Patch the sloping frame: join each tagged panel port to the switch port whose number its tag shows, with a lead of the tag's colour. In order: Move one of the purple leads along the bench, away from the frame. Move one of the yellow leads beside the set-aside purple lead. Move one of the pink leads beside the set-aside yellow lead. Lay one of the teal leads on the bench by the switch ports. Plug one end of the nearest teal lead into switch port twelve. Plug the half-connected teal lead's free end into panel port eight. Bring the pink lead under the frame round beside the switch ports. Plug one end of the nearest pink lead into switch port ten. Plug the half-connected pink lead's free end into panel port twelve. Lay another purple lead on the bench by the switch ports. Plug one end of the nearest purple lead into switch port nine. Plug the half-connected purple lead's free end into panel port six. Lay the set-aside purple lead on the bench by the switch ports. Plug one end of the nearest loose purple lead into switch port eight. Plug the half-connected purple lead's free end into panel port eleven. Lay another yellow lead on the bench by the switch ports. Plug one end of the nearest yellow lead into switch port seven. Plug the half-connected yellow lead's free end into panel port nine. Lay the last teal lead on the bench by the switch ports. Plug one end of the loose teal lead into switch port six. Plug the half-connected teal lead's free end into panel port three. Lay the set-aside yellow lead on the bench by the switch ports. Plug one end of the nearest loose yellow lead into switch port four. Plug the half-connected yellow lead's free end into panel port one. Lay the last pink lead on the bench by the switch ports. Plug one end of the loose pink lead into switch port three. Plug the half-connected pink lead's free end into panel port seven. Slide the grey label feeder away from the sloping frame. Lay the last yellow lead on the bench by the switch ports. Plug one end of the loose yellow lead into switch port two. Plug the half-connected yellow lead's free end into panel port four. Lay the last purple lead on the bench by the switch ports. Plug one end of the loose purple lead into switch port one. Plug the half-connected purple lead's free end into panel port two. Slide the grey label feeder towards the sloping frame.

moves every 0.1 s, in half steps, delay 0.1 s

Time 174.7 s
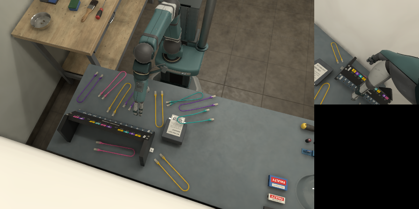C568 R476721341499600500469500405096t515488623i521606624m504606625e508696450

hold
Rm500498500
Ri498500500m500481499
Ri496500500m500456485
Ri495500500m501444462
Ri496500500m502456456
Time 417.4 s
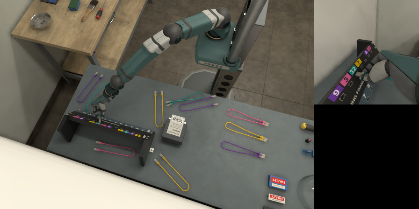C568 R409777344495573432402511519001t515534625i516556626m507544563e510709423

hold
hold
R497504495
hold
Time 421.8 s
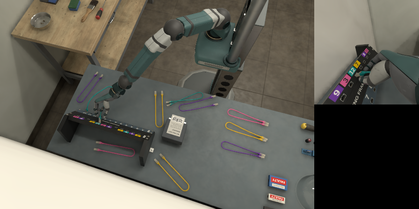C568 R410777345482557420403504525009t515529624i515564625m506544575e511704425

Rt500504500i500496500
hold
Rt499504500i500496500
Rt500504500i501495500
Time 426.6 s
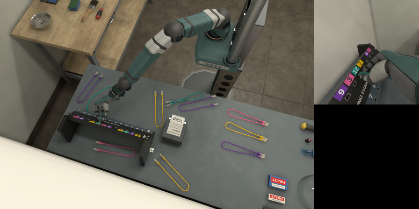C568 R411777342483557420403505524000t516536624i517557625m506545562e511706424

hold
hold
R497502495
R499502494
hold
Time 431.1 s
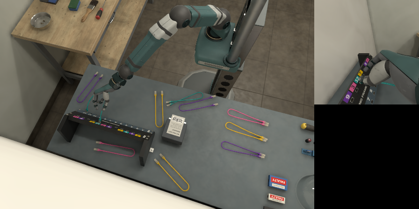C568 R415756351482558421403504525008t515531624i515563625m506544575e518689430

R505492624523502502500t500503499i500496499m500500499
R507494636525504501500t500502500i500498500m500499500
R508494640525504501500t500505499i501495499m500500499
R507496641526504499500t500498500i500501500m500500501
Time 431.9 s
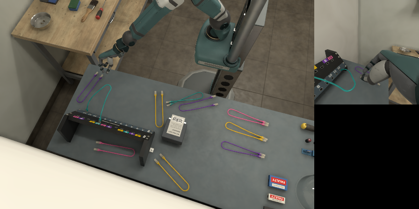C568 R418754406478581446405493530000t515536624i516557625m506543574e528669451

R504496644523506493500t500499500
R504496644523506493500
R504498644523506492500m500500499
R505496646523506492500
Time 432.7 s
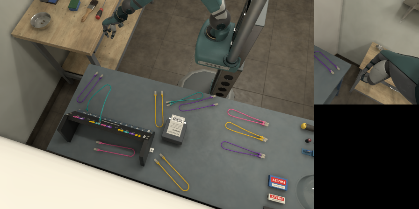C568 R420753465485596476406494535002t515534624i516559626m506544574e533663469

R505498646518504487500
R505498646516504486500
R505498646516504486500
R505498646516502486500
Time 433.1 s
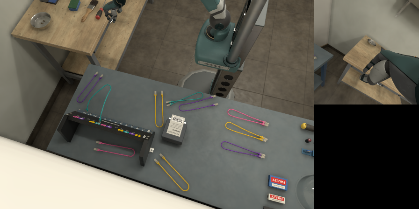C568 R420753495493599488407498537002t515534624i516559626m506544574e531665477

R506498634514502487500
R505498619510500489500
R505498595508500489500
R504498569506500493500
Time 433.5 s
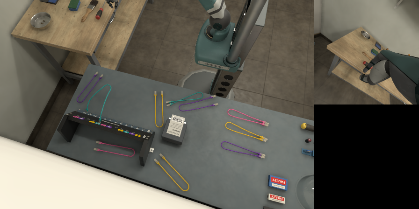C568 R421753521502600496407503538002t515534624i516559626m506544574e527669486

R502500541503500496500
R502500519
hold
hold
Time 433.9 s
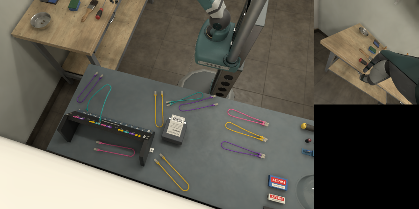C568 R421753528505600498408505538002t515534624i516559626m506544574e525672490

hold
B502500500
B508500500
B516500500
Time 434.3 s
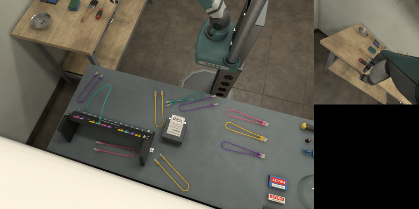C568 R421752528505600498408505538002t515534624i516559626m506544574e525672490

B525500500
B534500500
B542500500
B549500500
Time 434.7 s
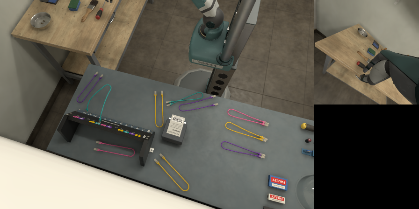C568 R413752531505600498408505538002t515534624i516559626m506544574e516672493

B555500500
B560500499
B565500499
B569500499
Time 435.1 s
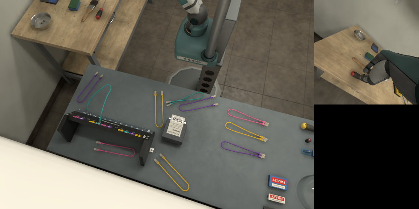C568 R388753539505600498408505538002t515534624i516559626m506544574e495672500

B572500500
B573500500
B574500500
B573500500
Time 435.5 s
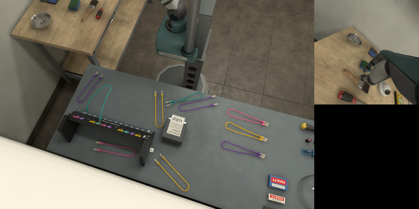C568 R360753548505600498408505538002t515534624i516559626m506544574e467672509

B572500500
R500500500 B569500500
B565500500
B559500499
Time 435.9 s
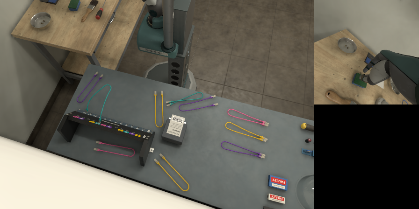C568 R331753557505600498408505538002t515534624i516559626m506544574e438672518

B554500499
B548500500
B541500500
B533500500
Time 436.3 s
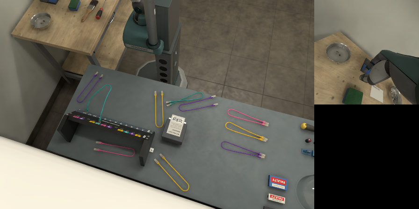C568 R310753564505600498408505538002t515534624i516559626m506544574e416672525

B525500500
B516500500
hold
hold
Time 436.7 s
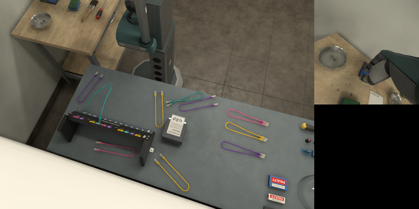C568 R302753567505600498408505538002t515534624i516559626m506544574e406672528

hold
hold
hold
hold
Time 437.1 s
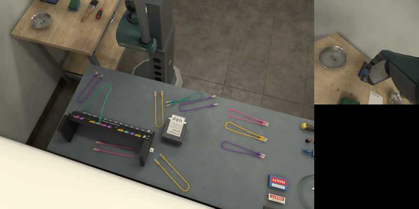C568 R302753567505600498408505538002t515534624i516559626m506544574e406672528

hold
B500500501
B500500505
B500500512
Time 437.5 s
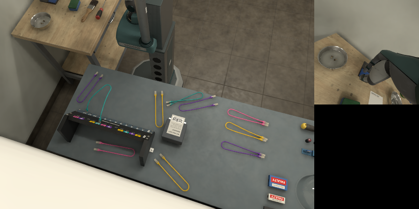C568 R302753567505600498408505538002t515534624i516559626m506544574e406672528

B500500520
R499500498 B500500527
B500500534
B500500541
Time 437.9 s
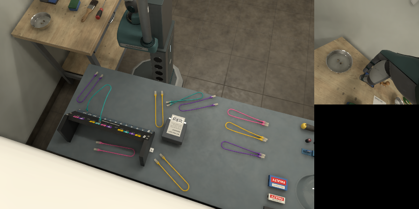C568 R298753556505600498405505532002t515534624i516559626m506544574e404672525

B500500546
R501500497 B500500552
B500500557
B500500563
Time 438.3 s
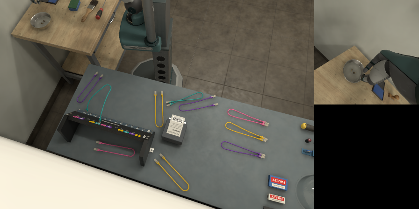C568 R293753531505600499402505519002t515534624i516559626m506544574e402672516

B500500568
B500500573
B500500576
R499500498 B500500579
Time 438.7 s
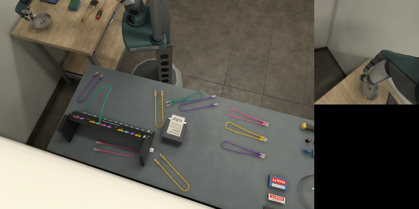C568 R290753495505600500400505499002t515534624i516559626m506544574e401672502

B500500582
B500500585
B500500587
B500500588
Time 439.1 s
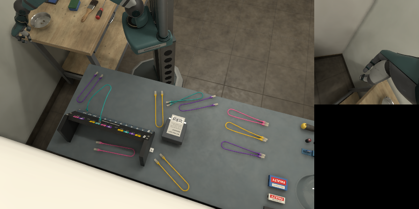C568 R297753452505600501403505475002t515534624i516559626m506544574e403672486

B500500589
B500500590
B500500588
B500500587
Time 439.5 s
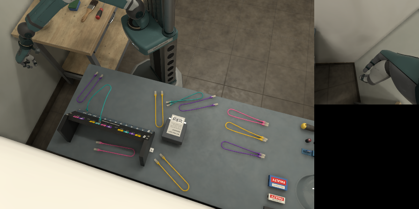C568 R316753409505600502413505451002t515534624i516559626m506544574e409672469

B500500585
B500500583
B500500581
B500500578
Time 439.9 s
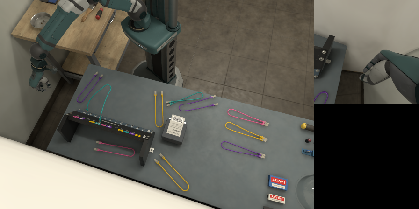C568 R344753374504600503427505431002t515534624i516559626m506544574e419672454

B500500574
B500500569
B500500564
B500500559
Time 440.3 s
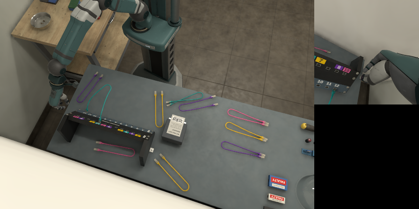C568 R373753350503600504443505418002t515534624i516559626m506544574e431672444

R498498501 B500500554
B500500548
B500500542
B500500535
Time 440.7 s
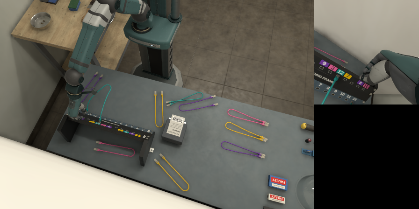C568 R397753337502600505457505410002t515534624i516559626m506544574e441672439

B500500528
R498500501 B500500521
B500500515
R498500501 B500500508
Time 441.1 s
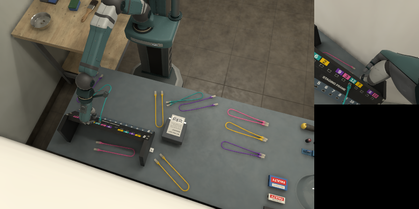C568 R409753332502600505463505407002t515534624i516559626m506544574e446672436

hold
hold
hold
B503500500
B509500500
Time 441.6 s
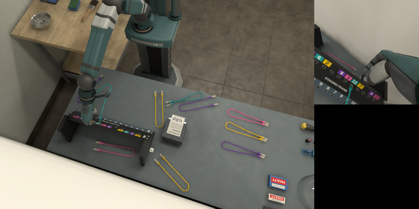C568 R411753331502600505464505407002t515534624i516559626m506544574e447672436

B512500500
hold
hold
hold
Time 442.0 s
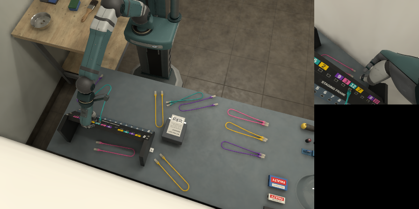C568 R410753328502600505464505407002t515534624i516559626m506544574e446672432

hold
hold
hold
hold
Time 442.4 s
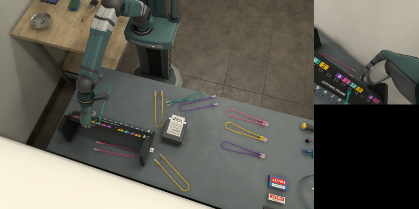C568 R411753328502600505464505407002t515534624i516559626m506544574e446672433

hold
hold
hold
hold
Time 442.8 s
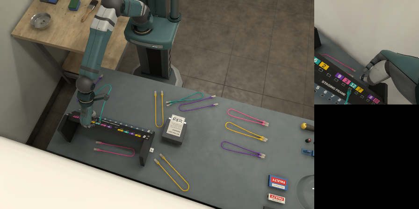C568 R411753328502600505464505407002t515534624i516559626m506544574e446672433

R491500513500502500500t500505500i501494500
R483502519500504500500
R477516498502504499500i501494500
R475536465504502498500t500504500i501495499
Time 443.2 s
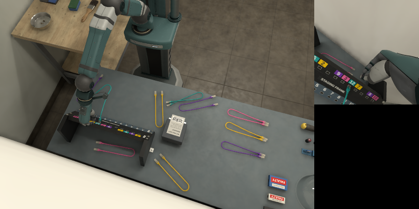C568 R408753331502600505463505407000t515538624i516555626m506544574e446671434

R475552443505500497500t500504500
R477554438505498497500t500504500
R481554441505498497500t500503499i500495499
R483560446505500497500t500504498m500500498
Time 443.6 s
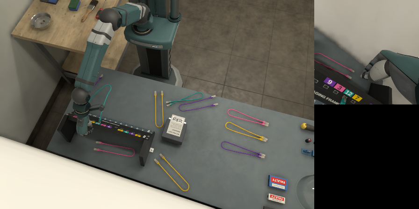C568 R404763319504600509463510408000t515540625i517553626m506544574e441682424

R488566461507500497500i501494498m500500497
R492566479509500496500m500500497
R497564493509500496500m500500497
R499564498511500495500m500500497
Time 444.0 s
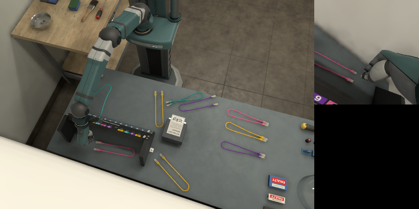C568 R402776313506599516463517409000t515540624i517551625m506544571e438699413

R500564500511500495500
R500562500511500495500
R500552500509500496500
R500538500507500497500
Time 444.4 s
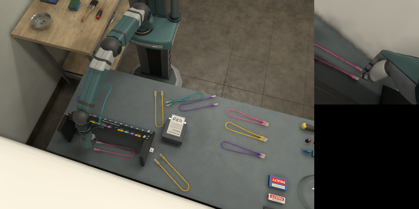C568 R402788313509597523464524410000t515540624i517551625m506544569e436712409

R500520500
hold
Rt500503499
Ri500496499
hold
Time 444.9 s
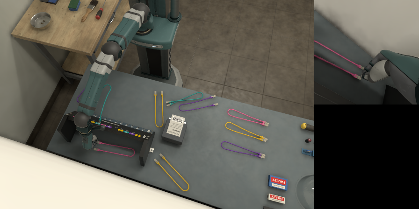C568 R402793313511596526464528411000t515540624i517551625m506544568e435718408

hold
R502510504504498498500
R503522507507498497500i501497499
R504532509509500496500
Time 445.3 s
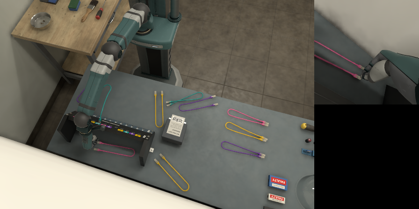C568 R402794313511596527464529411000t515539624i517551625m506544568e435719407

R503534512509500496500
R504530514509500496500
R504526514507500497500
R503522512507500497500
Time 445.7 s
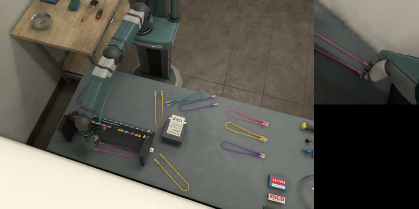C568 R403800316513593533465536413000t515540624i517551626m506544568e435726406

R503520512505500497500
R502520510505500497500
R504516509
R504518509504500498500
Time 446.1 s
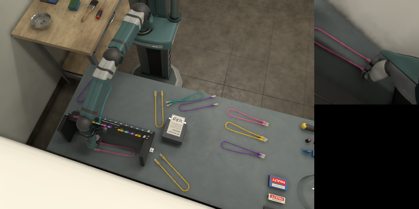C568 R404804318515592537466540415000t515540624i517551626m506544568e435729406

R503514505
R499514498498500501500
R498506490493500503500
R498502486491500504500
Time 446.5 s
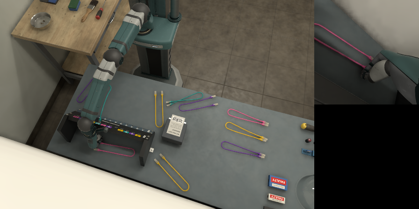C568 R404808319515591538466541415000t515540624i517551626m506544568e435730406

R498500481489500505500t500503499
R497502479489500505500
R496500478489498505500
R496500478489498505500
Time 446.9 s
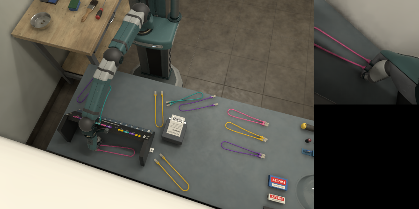C568 R403808315512594531465534412000t515539624i517551625m506544568e435728406

R496500478489500505500
R497500479488500503500
R497500479489500505500
R497500479489500505500i500498499
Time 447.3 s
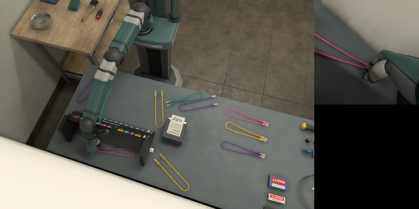C568 R403808311510596525465527410000t515539624i517551625m506544568e435729406

R497500479489500505500
R499490487493500503500
R501480497495500503500i501498499
R501470502496500502500
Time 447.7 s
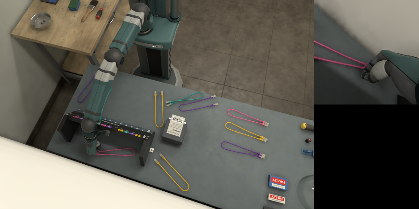C568 R402808307507598517465518408000t515540624i517551625m506544568e436729406

R500466500495500503500
R497462495493500503500
R497458493491500504500t500502499
R497460493493500503500
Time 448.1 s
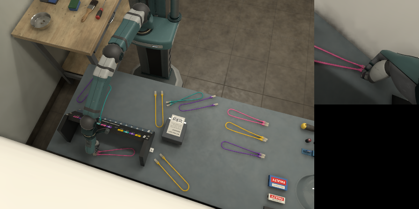C568 R402801306505599513465514408000t515540624i518552625m506544568e436720407

R497468495495500503500
R500484496496500502500
Ri500497499
R500500500
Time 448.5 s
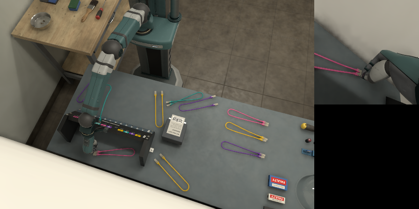C568 R401795305503600508465509407000t515540624i518552625m506544568e437715408

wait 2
Rt500503499
Ri500495499
Rt500497501i500503501
Rt500483503i498524504m500500502
Rt499466503i498539502m500500504
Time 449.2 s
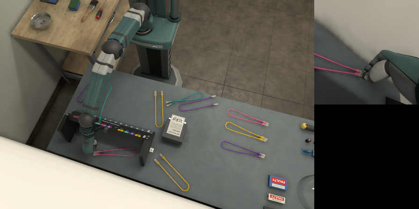C568 R401795304503600508465509407000t515539624i517552626m506544568e437715408

Rt501456500i499549498m500500505
Rt501463497i500534496m500500504
Rt501476495i500520495
Rt500489497i500510497
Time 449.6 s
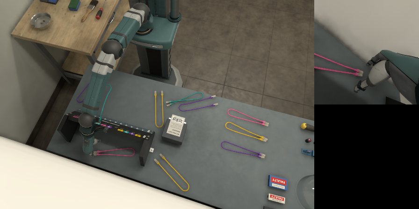C568 R401795304503600508465509407049t515504627i515591628m506543573e437715408

hold
Rt500499500
R499502498500498500500t500513502i500490501
R496504491502494504500t500512501
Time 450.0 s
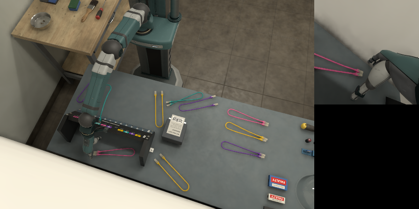C568 R401795304503600508465509407072t515487623i516605624m506543574e437715408

R495508485503488505500t500513501i500488501
R493510481502486508500t500509500i500489491
R493508486502488508500i500488487
R497504493i501488483
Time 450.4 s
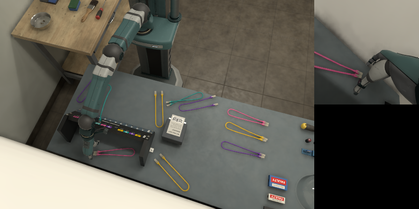C568 R400796302500600510469509405054t515499624i516592625m506543574e436722406

Ri501491489
R500500500500500500500t500504494i500497494
Rt501510486i500498498
Rt501511483
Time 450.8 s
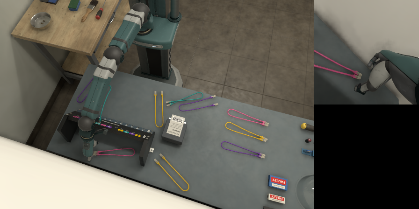C568 R400797301497599510473509404041t515504624i517577608m506543574e436725406

R500500500t500509487
Rt499499503i500496500
Rt499499501i500499500
Rt500501498i500499500
